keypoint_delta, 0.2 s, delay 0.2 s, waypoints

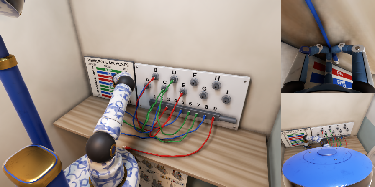R -201 773 1156, -4 99 16, -96 -8 27, 3, tips 0 -5 135, 13 9 130, -5 5 135. Base. Camera 1655, -4 50 86, 100 7 0

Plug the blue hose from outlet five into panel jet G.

R500504500497500501506501498t500513489i489493494m516489485 B500500500
